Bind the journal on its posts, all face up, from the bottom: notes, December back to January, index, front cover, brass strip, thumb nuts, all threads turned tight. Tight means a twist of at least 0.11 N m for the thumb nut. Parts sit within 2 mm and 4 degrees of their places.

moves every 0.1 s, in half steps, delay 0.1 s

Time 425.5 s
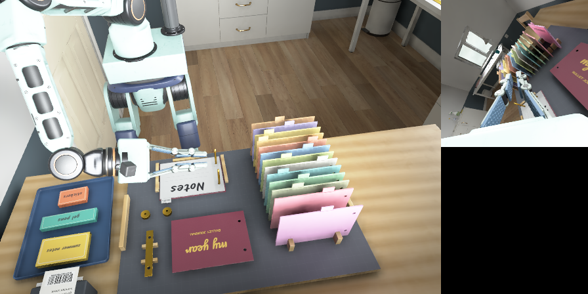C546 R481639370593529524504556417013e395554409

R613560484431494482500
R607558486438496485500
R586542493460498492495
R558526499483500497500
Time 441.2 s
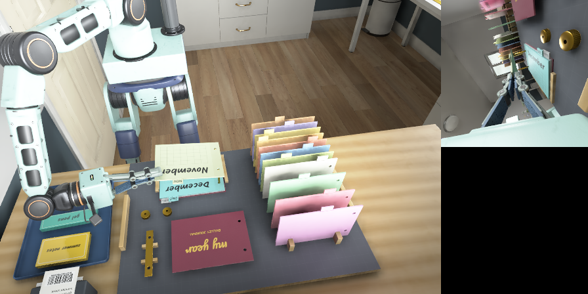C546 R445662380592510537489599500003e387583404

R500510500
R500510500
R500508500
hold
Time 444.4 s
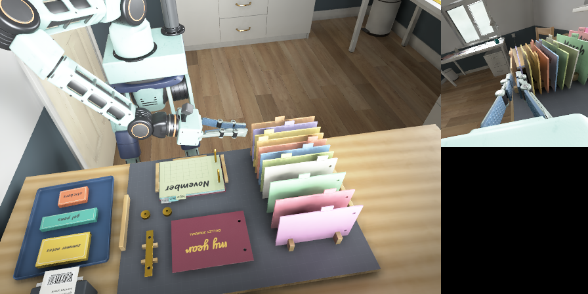C546 R505654414595526515515501401011e383566408

hold
R502500499
hold
hold
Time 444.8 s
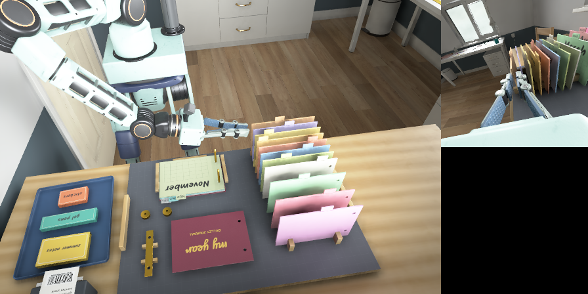C546 R506654414596526515515500401011e383568408

hold
R516504501
R530508504
R538510505
R532510504
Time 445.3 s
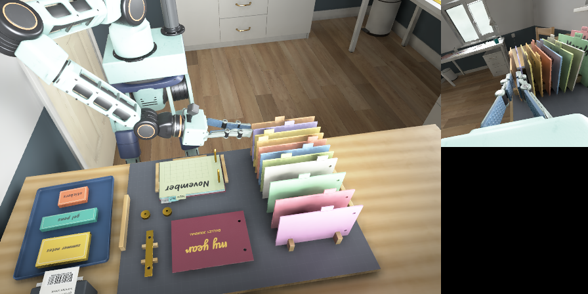C546 R509655414596526515515501401011e385570407

R518506502
hold
hold
R500500500500500500489
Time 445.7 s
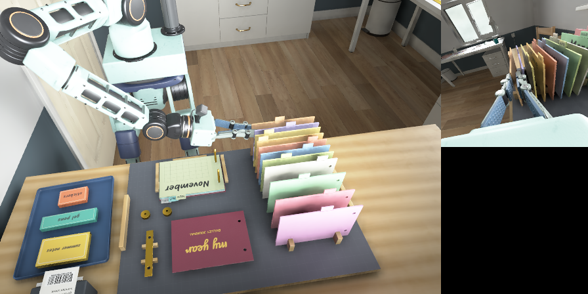C546 R513656415596526515515501401011e387573405

hold
hold
hold
hold
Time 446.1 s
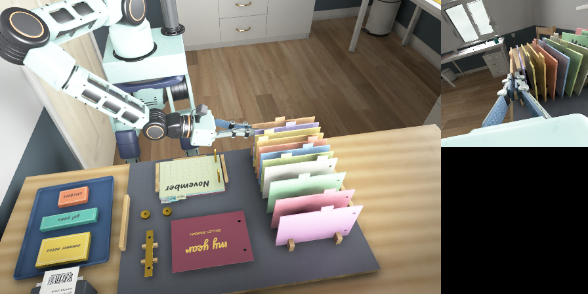C546 R513656415595526515515501401004e387573405

hold
R499472496
R497442495
R481412494
R459400490
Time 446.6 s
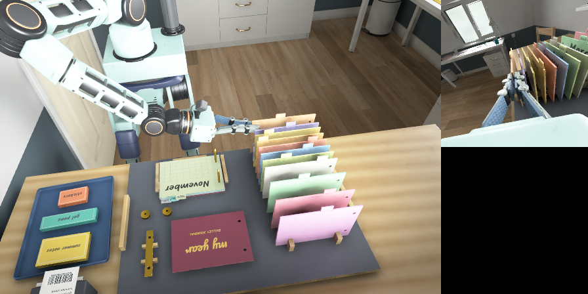C546 R513650415595527515515502401004e387567407

R423416488
R398442486
R380462482
R375478483
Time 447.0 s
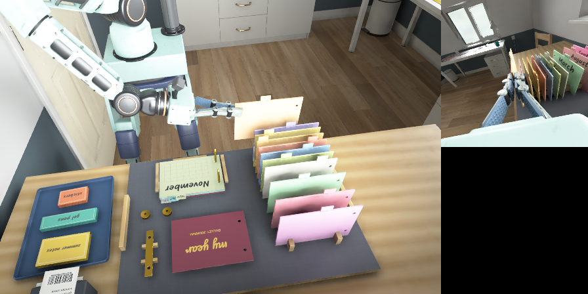C546 R498633412595527514514500401003e381545420

R374490481
R376500480504500499500e464486540
R394510474520500503500e478500518
R421518468539502507500
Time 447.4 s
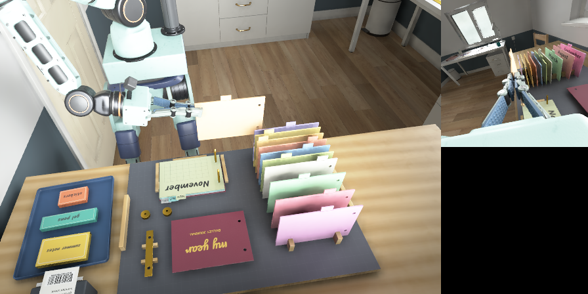C546 R471630408596526514514501401003e373537431

R449524462551504510500
R467526464557504511500
R476526463561504511500
R478526462561504511500
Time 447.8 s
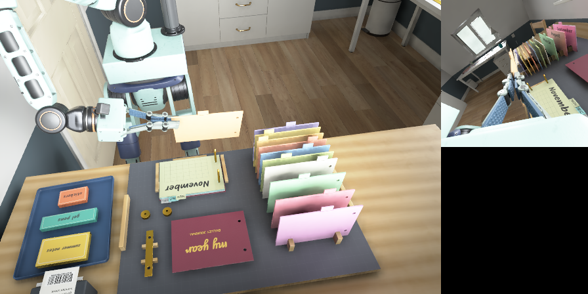C546 R458634401594526521511536407003e375540427

R477526464560504512500
R477526464558506513500
R477526464560506512500
R477526464560506512500
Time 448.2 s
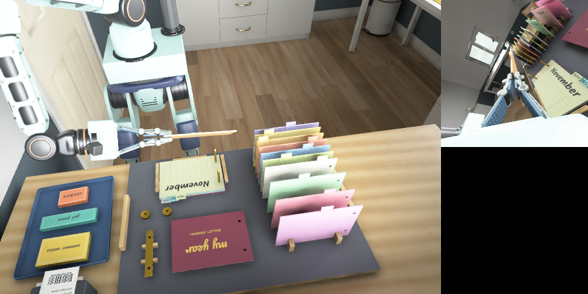C546 R453640393593522530504573432003e381549417

R476526463560506512500
R476524463560506512500
R477526464560504512500
R481530467554504511500
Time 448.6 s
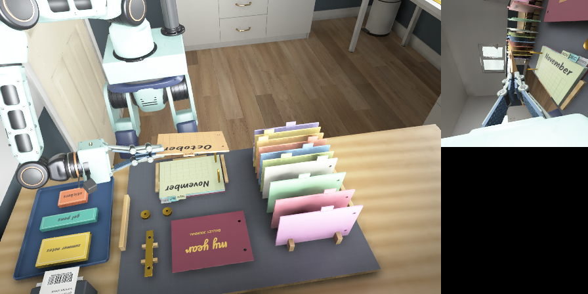C546 R448645385592516536495596471003e384562410

R489544478536504506500
R493556490517504503500
R499550498506502501500
R500534500
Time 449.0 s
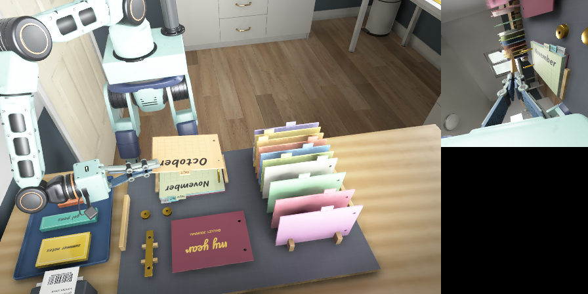C546 R445655380592510538489599499003e386576405

R501518502
hold
R500500500
hold
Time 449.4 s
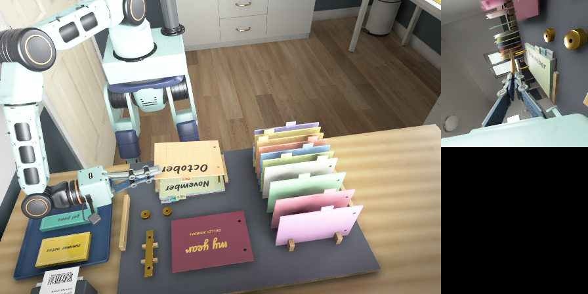C546 R445659380592511537489599499003e386580404

hold
R499502498e490508502
R497504500500502497500e488510504
R497508500
R501510502
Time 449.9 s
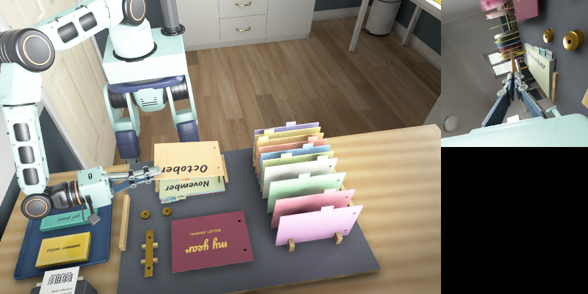C546 R445660379592510537489599499003e385581405

R501512502
R500512500
R500512500
R500510500
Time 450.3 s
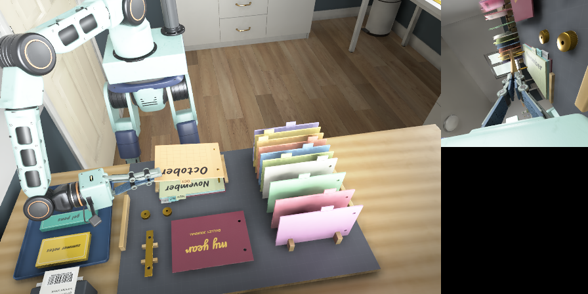C546 R445662380593510537490599500003e385584404

R500510500
R500508500
R500506500
hold
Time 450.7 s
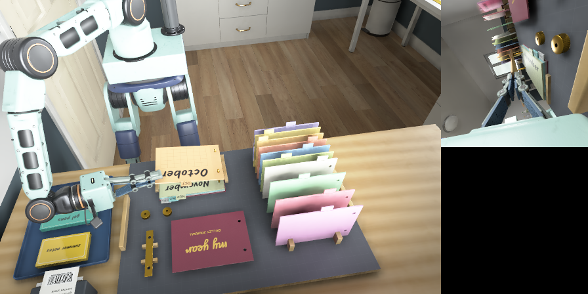C546 R445664380593510537490599499003e385586404

hold
hold
R500512500501500504500
R501524502499500508528
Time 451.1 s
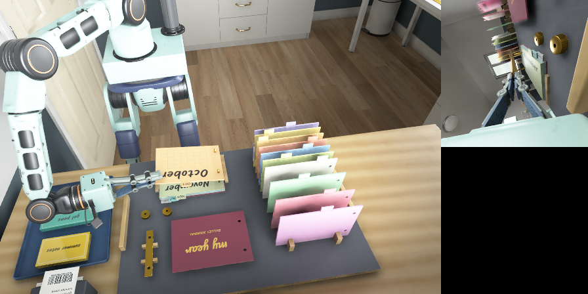C546 R445665380593510537489599499003e385586404

R501530502499500508500
R500526500499500508500
R502516499
R499502498
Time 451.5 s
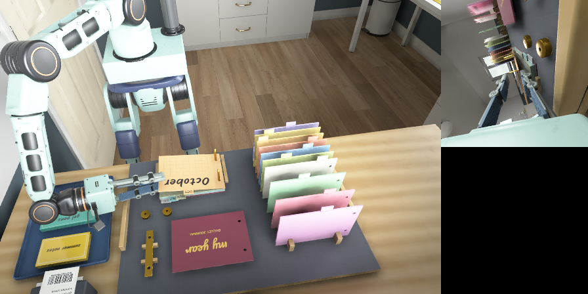C546 R445671380592516537483599499034e387587404

R480496492
R462486485
R462458485
R476424487497500500495
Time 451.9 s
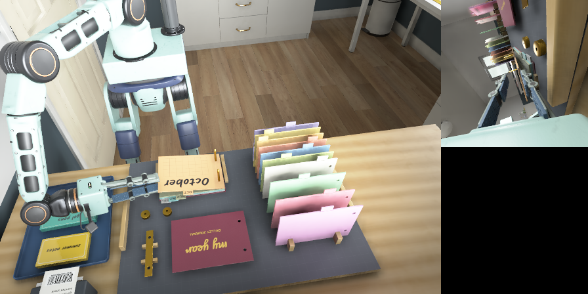C546 R440669378592516537483599499034e386587404

R511404480485498496500
R545398471471496494488
R574408460457496491500
R589422452446494489491
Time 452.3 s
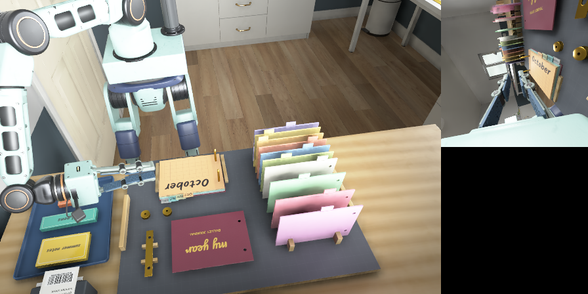C546 R445649372592519535486598483021e386572406

R599438445439494487500
R606452442436494486496
R609476440435494484500
R611500439432494484500
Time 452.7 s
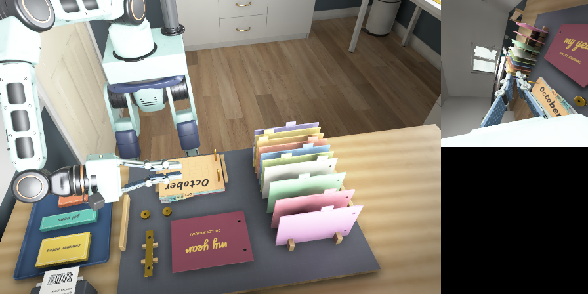C546 R467636361592525529497581441011e394561406

R608528438432496484500
R607544440434496486500
R605552441436496486500
R603554442436496486500
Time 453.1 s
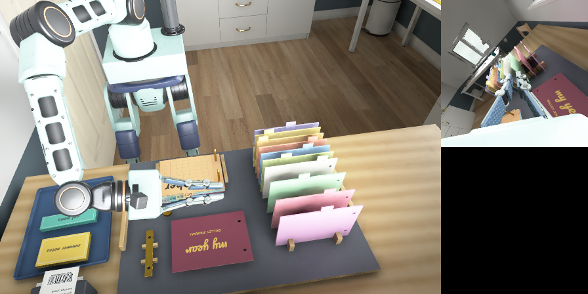C546 R490642348594527521508543410011e403569402

R602554448442498487500
R597548457450498488500
R576536473468500493500
R552524490486502498500
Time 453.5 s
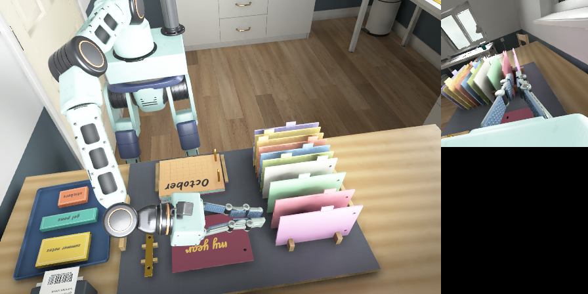C546 R512652338596526515514504401011e416586398

R526512499
R507506500498502501500
hold
hold
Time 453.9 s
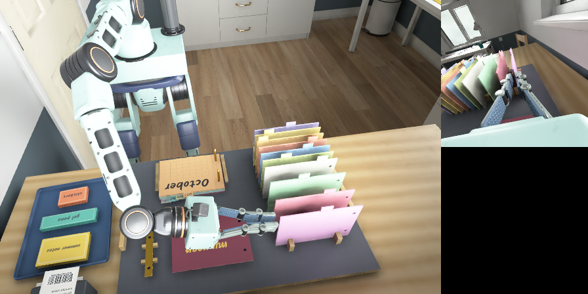C546 R516654337596526513513500401011e421590398

R516506498
R531512495502498499500
R537514501502496499500
R531510503
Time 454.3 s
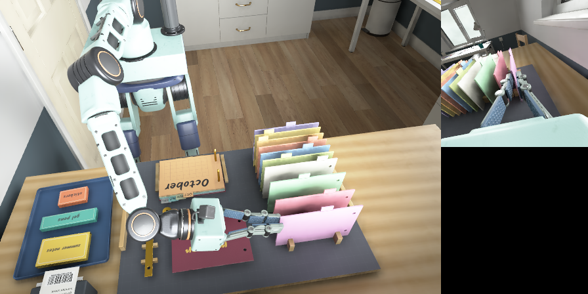C546 R521656337596526514514501401011e424593398

R518504502
hold
hold
R500500500500500500489
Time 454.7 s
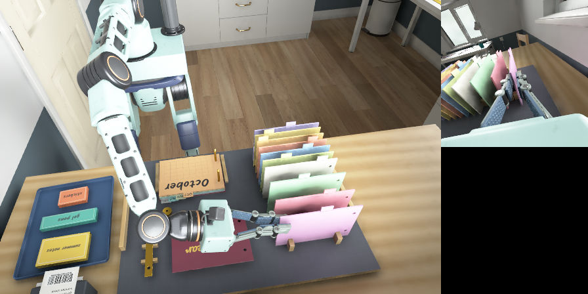C546 R524657338596525515515501401011e427596398

hold
R500500500
hold
hold
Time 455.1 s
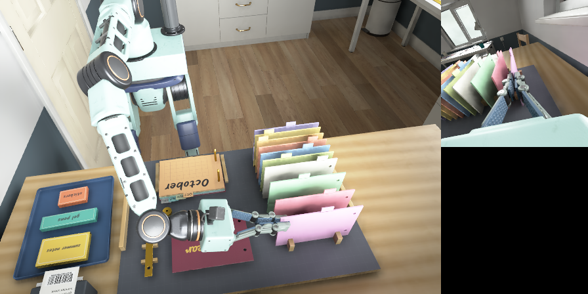C546 R524656338596525515515501401003e428596398

hold
R498472497
R495442496
R478410493
R457398491
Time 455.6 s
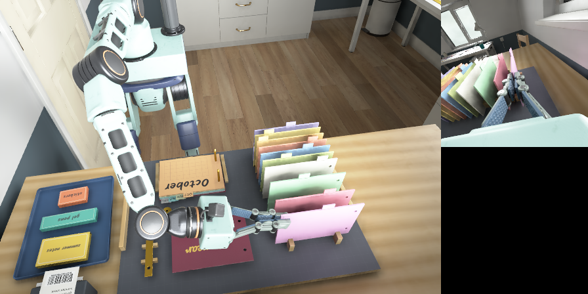C546 R524651338595526515515502401003e426591398

R423412488
R396438485
R380464482
R374478481
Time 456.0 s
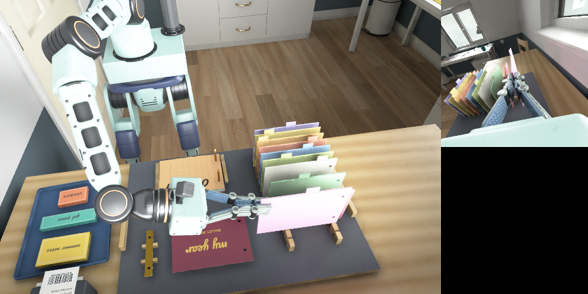C546 R509633335595526514514501401003e415576399

R374488481500500500500
R378498486503500500500
R394510509520500503500
R414518534539502507500
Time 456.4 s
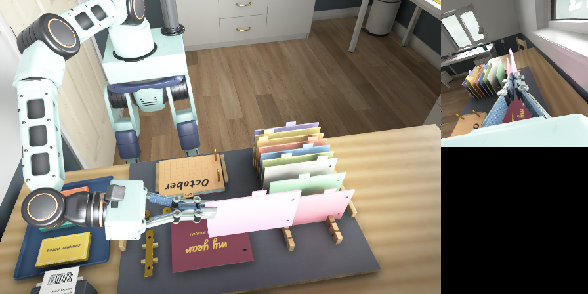C546 R481630331595526514514501401003e403575400

R439522553551504510500
R454524564559504510500
R463526570561502511500
R464526567560502512500
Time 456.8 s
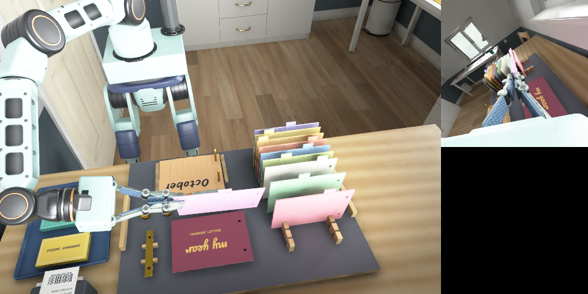C546 R467635341594526520510536407003e395572403

R462524568560502512500
R462524568560502512500
R464524567560502512500e479500508
R464526567560504512500e479504505
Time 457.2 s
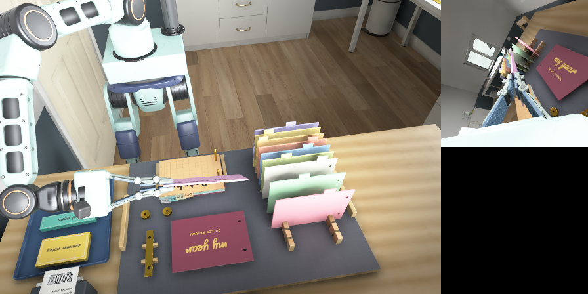C546 R458640356593523529503573432003e392570404

R463524565559504510500
R464524567559504510500
R463526565559502510500
R465530561556502510500
